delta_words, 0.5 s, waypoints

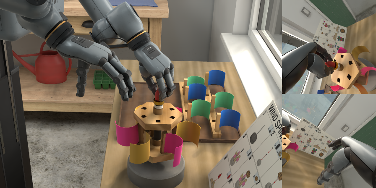R -71 432 833, 21 98 -7, 93 -22 -29, 96, tips 17 -13 122, 29 106 123, 6 107 125, -18 107 121. L 59 545 1040, 21 97 12, -66 5 75, 12, tips 16 -32 123, 25 -63 124, 6 -58 122, -14 -43 57. Base. Camera 812, 1 47 88, 100 -2 0

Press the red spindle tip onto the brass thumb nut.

R right 1 down 1 near 1 tipaway 0t500500500i500500500m500500500r500500500 L down 11 tipaway 0 close 12t504478492i499513496m500506497r500500500 B500500500
